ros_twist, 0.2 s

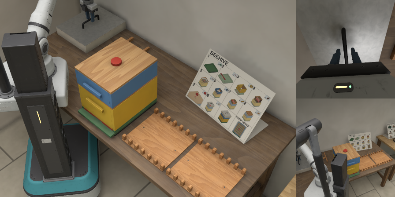R 618 -252 93, 0 0 -100, -76 -65 0, 34. Base. Camera -1458 -378 1552, 68 -8 -73, -11 -99 0

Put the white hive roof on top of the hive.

twist: {linear: {x: 0.001, y: 0.001, z: -0.033}, angular: {x: 0.00, y: 0.00, z: 0.00}}
gripper: {position: 0.034}
cmd_vel: {linear: {x: 0.000, y: 0.000}, angular: {z: 0.00}}
